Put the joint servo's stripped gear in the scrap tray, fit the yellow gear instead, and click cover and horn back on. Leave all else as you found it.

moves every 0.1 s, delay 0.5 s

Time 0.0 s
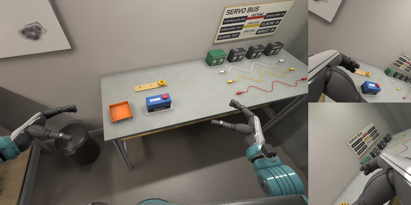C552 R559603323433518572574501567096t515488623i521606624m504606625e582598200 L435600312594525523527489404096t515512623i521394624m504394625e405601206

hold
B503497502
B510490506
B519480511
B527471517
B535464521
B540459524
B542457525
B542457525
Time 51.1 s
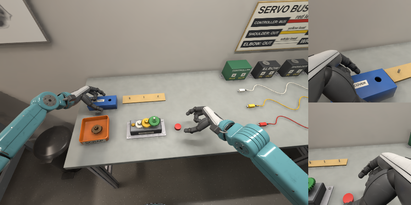C552 R534627327431571516523500597041t515508624i515585625m506543574e603600235 L439635360567574506509500400051t515498624i515409625m506457574e399590263

Lt500496500i500505500
hold
Lt500496500i500505500
Lt500496500i500505500
Lt500496500i500505500
Lt500496500i500505500
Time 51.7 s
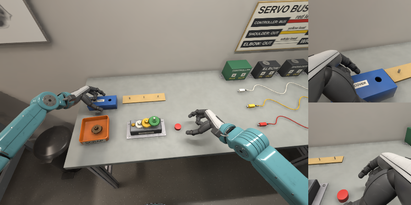C552 R536630327431571518525500597041t515508624i515585625m506543574e602600234 L439635360567574506509500400051t515498624i515409625m506457574e399590263

Lt500496500i500505500
Lt500496500i500505500
Lt500496500i500505500
Lt501500500i500501500
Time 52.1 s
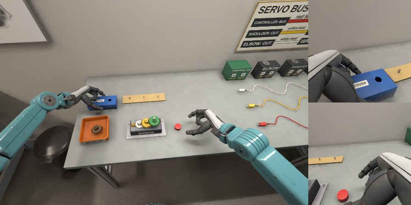C552 R536630327431571518525500597041t515508624i515585625m506543574e602600234 L439635360567574506509500400043t515494624i515415625m506457574e399590263

Lt501489499i501512498m500500499
Lt501476496i502523495m500500497
Lt502468493i503530492
Lm500500497
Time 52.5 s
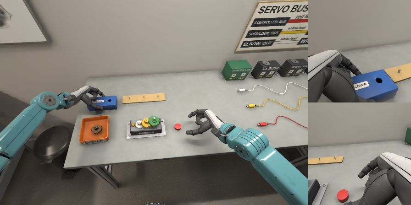C552 R536630327431571518525500597041t515508624i515585625m506543574e602600234 L439635360567574506509500400036t515489624i515420626m506457574e399590263

Lt503467492i504532491m500500497
Lt502468493m500500497
L500495500m500500497
L500485500
L500472500m500500497
L501460499
L506455496t504468493m500500497
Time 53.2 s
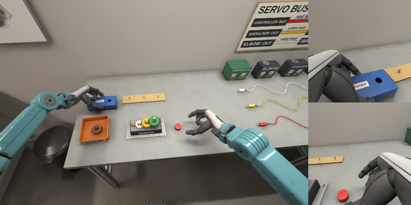C552 R536630327431571518525500597041t515508624i515585625m506543574e602600234 L439635360567574506509500400032t515487624i515422625m506457570e399590263

L515457491
L526467484
L535481478m500499499
L541493474500500499500
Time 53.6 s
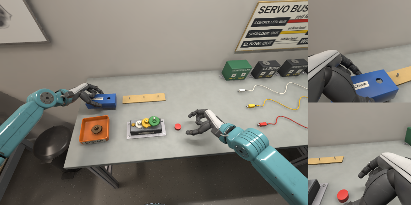C552 R536630327431571518525500597041t515508624i515585625m506543574e602600234 L439629360567574506509500400032t514487624i517423625m506456567e396588262

L543498474
L543500474
L542500474
L542500473
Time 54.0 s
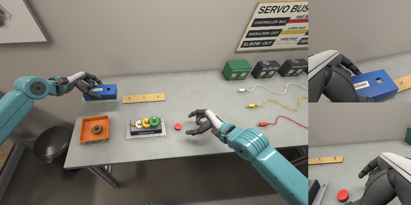C552 R536630327431571518525500597041t515508624i515585625m506543574e602600234 L445611356566575506509500400032t515487624i517423625m506456564e392585261

L543500473e519515497
L541500475e521515498
L538501476e523515497
L531505481t505467492i502532491e520513496
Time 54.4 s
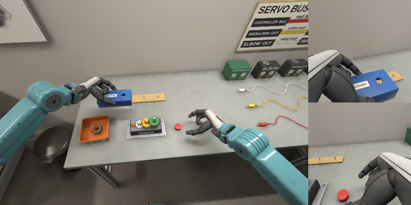C552 R536630327431571518525500597041t515508624i515585625m506543574e602600234 L463610345567574507510500400033t515487624i517423625m506456563e395590257

L520512487e514510494
L510516493e507507493
L504517498e503504493
L501512500e501502495
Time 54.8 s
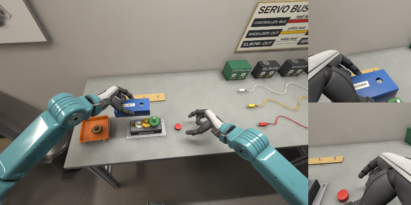C552 R536630327431571518525500597041t515508624i515585625m506543574e602600234 L481610334567574507509500400033t515487624i517423625m506456563e403597255

L500506500t501468492e500500498
hold
hold
R491506502t500502500i500497500 L499501502501502502500
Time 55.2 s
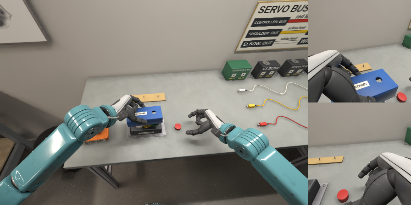C552 R536630327431571518525500597041t515508624i515585625m506543574e602600234 L490614328567574506509500400033t517487624i515423625m506456563e409602253

R482513504t500508500i500492500 L499503503502504503500
R479517505t500501500i500498500 L500508502502503502500
R481518505t500507500i500493500m500500499 L500512501501502501500t500468492
R486516503t500502500i500496500m500500501 L500513500
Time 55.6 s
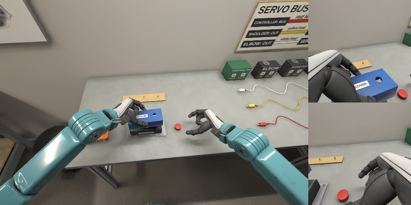C552 R536630327431571518525500597041t515508624i515585625m506543574e602600234 L491617328567574506509500400033t517487624i515423625m506456563e409602252

R492514502t500503500i500495500 L499513500
R497508501t500503500m500500501 L500508500
Rt500505499i500495499m500500499
Rt500512498i501488498m500500497 L500500500
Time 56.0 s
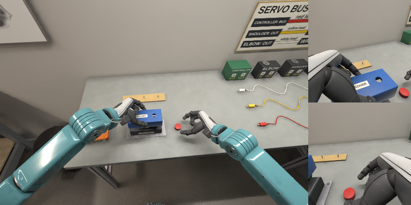C552 R530634329431571517525501597034t516513625i515580625m506543574e596604235 L490619329565576505505502400033t517487624i515423625m506456563e409601252

Rt500501500i500499500m500500499
Ri500504501m500500501
Ri499507501 L500500500499498499500
L500501500498497498500
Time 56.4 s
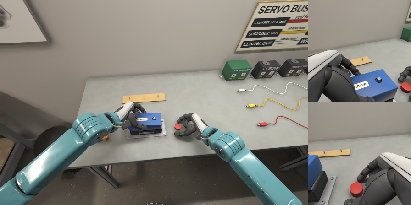C552 R526640330431571517525500597029t515516625i515576625m506543575e591606236 L490624329565576505504503400033t515487624i515423625m506456563e409602251

L501502500
L501504500500499500500
L500504499
L500504499
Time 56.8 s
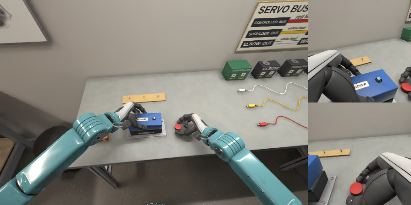C552 R526640330431571518525500597022t515520624i516572625m506543573e591606235 L490624329565576505504503400033t515487624i515423625m506456563e409602251

hold
hold
L500504500t500468493
L500507500
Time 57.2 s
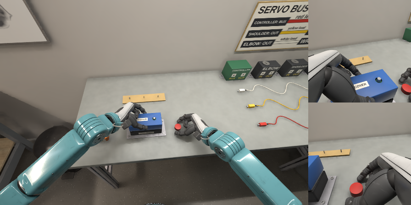C552 R526640330431571518525500597026t515518624i515575625m506543574e591606235 L491625329566575506508501400033t515487624i515423625m506456563e410603250

L500510500
L500512500
L500512500
L500510500t501467492
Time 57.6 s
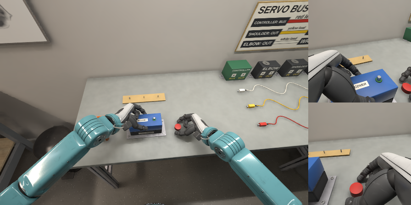C552 R526640330431571518525500597026t515518624i515575625m506543574e591606235 L491626329566575506508501400033t515487624i515423625m506456563e410603250

L500507500
L501503500
L501500500
L501497500
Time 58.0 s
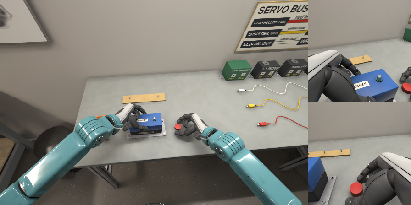C552 R526640330431571518525500597026t515518624i515575625m506543574e591606236 L491626329567574506507502400033t517487624i515423625m506456563e410603250

hold
L500498500
hold
hold
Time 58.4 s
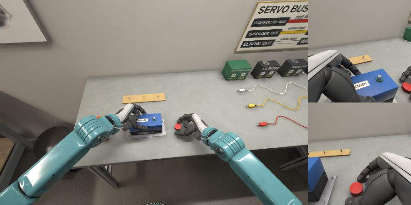C552 R526640330431571518525500597026t515518624i515575625m506543574e591606236 L490626329566575506507501400033t517487624i515423625m506456563e410603250

Rt500506500i500495500 Lt501483498i502517497
Lt501500500i500500501
Ri500495500 Lt500501500i500499500
Rt500504500i500495500 Lt500501500i500499500
Rt500504500i500495500 Lt500501500i500499500
Rt500504500i500495500 Lt500502500i500498500
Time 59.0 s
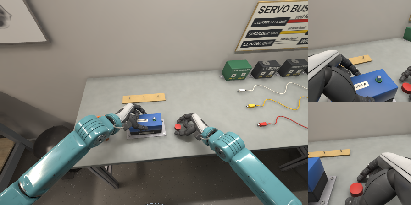C552 R526640330431571518525500597026t515519624i515575625m506543574e591606235 L491626329566575506508501400033t515487624i515423625m506456563e410603249

Rt500504500i500495500 Lt501507500i501492500m500501504
Rt500501499i500498499 Lt501510500i501489500m500500506
Rt500506498i501493498m500500498 Lt500507500m500500506
Rt501511497i502489497m500500497 Lm500500506
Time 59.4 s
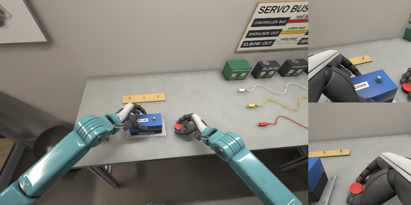C552 R526640330431571518525500597016t515525624i515569625m506543574e591606235 L491625329566575506508501400037t515489624i514420625m506456563e410603250

Rt501513497i502488497m500500497 Lm500501505
Rm500500497 Lt500499500
Rt501513497m500500497 L499496500500500499500m500500502
Rm500500497 L498488500
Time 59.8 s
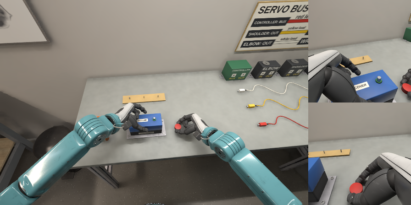C552 R526640330431571518525500597013t516527624i515566625m506543574e591606235 L491625329566575506508501400048t516497625i515411626m506456568e410603250

R500494500m500500497 L491480499500499498500
R500484500 L480475498500499497500
R500471500t501512497m500500497 L469477497500500497500e469484496
R500458500 L461484497500500497500e463480491
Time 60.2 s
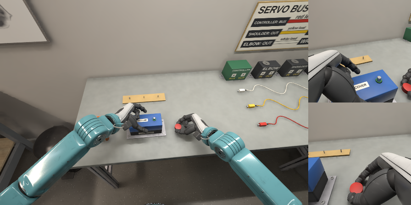C552 R526640330431571518525500597011t516528624i516565625m506544570e591606235 L491625329566575506508501400051t515498624i515409626m506457573e410603250

R493453500m500500497 L460491497499499497500
R481456499e490504518 L463494496499499497500
R467468499e476509520 L471495497500500498500
R456484498m500501499 L479497499
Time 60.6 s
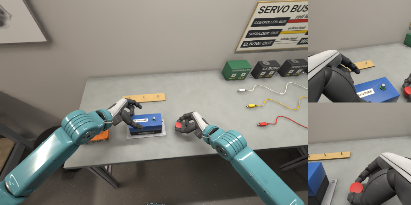C552 R526635330431571518525501597011t516528624i516565625m506544567e592606236 L485616328568573507509501400050t515498624i515409626m506457574e406601249

R455495498 L488499500500500499500
R462501499
R474505499
R486510499
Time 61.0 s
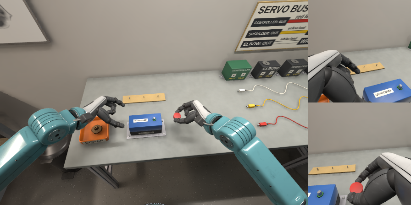C552 R521617330431571518525500597011t516528624i516565625m506544564e591606241 L469612327571570507510500400050t515498624i515409626m506457574e392593245

R495509499
R499505500
R500501500
hold
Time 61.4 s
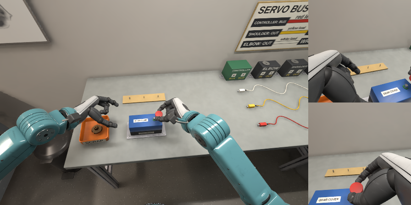C552 R503615329431571518525501597012t516528624i516565625m506545563e576611246 L464612327572569507510500400050t515498624i515409626m506457574e387589242

hold
R500500501
R499501502
R498502502
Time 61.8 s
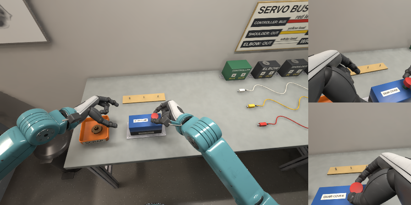C552 R501618329431571518525500597012t516528624i516565625m506545563e573611245 L464612327572569507510500400050t515498624i515409626m506457574e387589242

R499504501
R500505500
R500505500
R500504500
R500504500
R500503500
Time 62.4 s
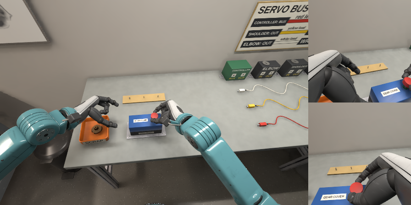C552 R500618329431571518525500597012t516528624i516565625m506545563e572612245 L464612327572569507510500400050t515498624i515409626m506457574e387589242

R500502500
hold
hold
hold
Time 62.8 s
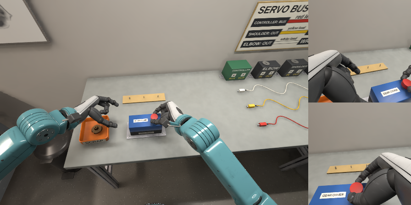C552 R500620329431571518525500597012t516528624i516565625m506545563e572612244 L464612327572569507510500400050t515498624i515409626m506457574e387589242

Rt501506499i500494499
Rt501500500i500499500
Rt500499500i500501500
Rt500498500i501501500
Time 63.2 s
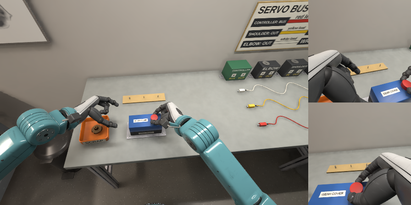C552 R500621329431571518525500597012t516528624i516565625m506545563e572612244 L464612327572569507510500400050t515498624i515409626m506457574e387589242

Ri500502500
Rt499498500i500503500
Rt500493500i500507500m500499504
Ri500507500m500500506
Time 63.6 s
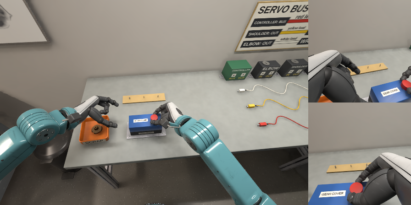C552 R500621329431571518525500597013t516527624i516566626m506545563e572612244 L464612327572569507510500400050t515498624i515409626m506457574e387589242

Rt500494500m500500506
Ri499502500m500500506
Rm500499505
hold
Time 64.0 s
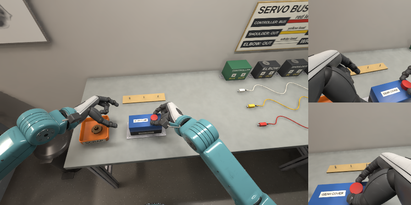C552 R500621329431571518525500597017t516525624i516569626m506545563e572612244 L464612327572569507510500400050t515498624i515409626m506457574e387589242

R500496500m500500502
R500489500
R500486495
R499489486e502500494
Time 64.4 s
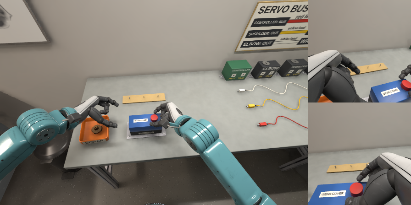C552 R500621329431571518525500597026t515518624i515575626m506544571e572612244 L464612327572569507510500400050t515498624i515409626m506457574e387589242

R499495481e503501489
R499499483e502501488
R499503490
R499508495
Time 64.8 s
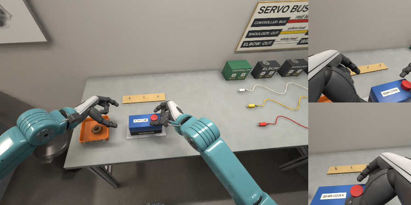C552 R500618329431570518525500597026t515518624i515575626m506544574e572612245 L464612327572569507510500400050t515498624i515409626m506457574e387589242

R500511499
R500511500
R500511500500500499500 L500500500
R500510499i499502500
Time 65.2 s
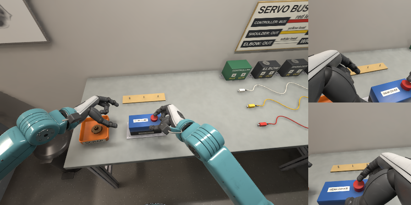C552 R500616322431571518525500597026t515518624i515575626m506544574e573612241 L465612327572569507510500400050t515498624i515409626m506457574e387589242

hold
Ri498503500
hold
Ri497503500
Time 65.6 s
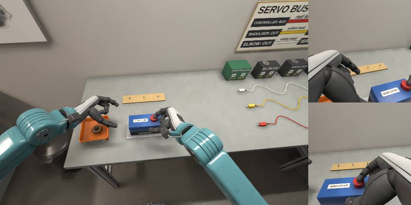C552 R500619322431570519525499597026t515518624i516574625m506544574e573612239 L464611327572569507510500400050t515498624i515409626m506457574e387589242

hold
R499504500497499499500t499494500i496510500
R499496500497498499500t500488500i496517500
R505485502498496499500t500487500i497521499
R514473505499493500500i498517499
